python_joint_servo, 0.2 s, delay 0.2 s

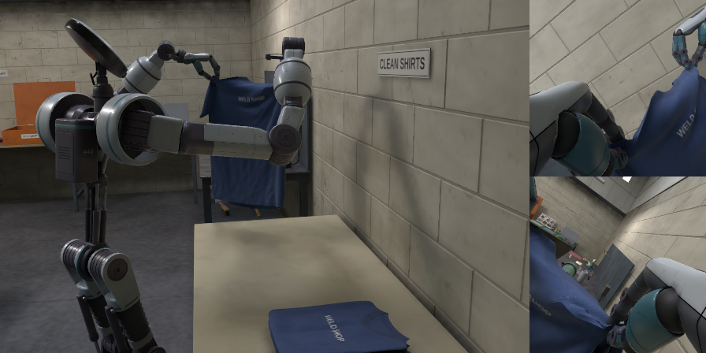R joints 79 43 -26 91 77 -74 -3, 772 -257 699, 39 31 -87, 69 53 49, 0, tips 21 48 153, 31 66 156, 6 64 154. L joints 88 43 -41 102 75 -68 15, 723 122 718, 39 -32 -86, -68 54 -50, 0, tips 22 -51 151, 31 -69 156, 6 -63 153. Torso joints 568. Base. Camera -1045 -1544 774, 77 60 -22, 61 -79 -3
right.servo_j([1.387, 0.755, -0.459, 1.597, 1.347, -1.292, -0.054])
right.gripper.move(0.000)
right.move_thumb(0.021, 0.048, 0.153)
right.move_index(0.031, 0.066, 0.156)
right.move_middle(0.006, 0.064, 0.154)
left.servo_j([1.534, 0.754, -0.717, 1.783, 1.302, -1.188, 0.254])
left.gripper.move(0.000)
left.move_thumb(0.022, -0.051, 0.151)
left.move_index(0.031, -0.069, 0.156)
left.move_middle(0.006, -0.063, 0.153)
torso.move(0.568)
base.move(0.000, 0.000, 0.000)

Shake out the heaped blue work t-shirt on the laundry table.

right.servo_j([1.446, 0.626, -0.490, 1.334, 1.393, -1.271, -0.290])
right.move_thumb(0.026, 0.083, 0.137)
right.move_index(0.028, 0.041, 0.143)
right.move_middle(0.006, 0.054, 0.149)
left.servo_j([1.555, 0.761, -0.767, 1.900, 1.073, -1.269, 0.528])
left.move_thumb(0.026, -0.080, 0.138)
left.move_index(0.028, -0.043, 0.143)
left.move_middle(0.007, -0.055, 0.148)
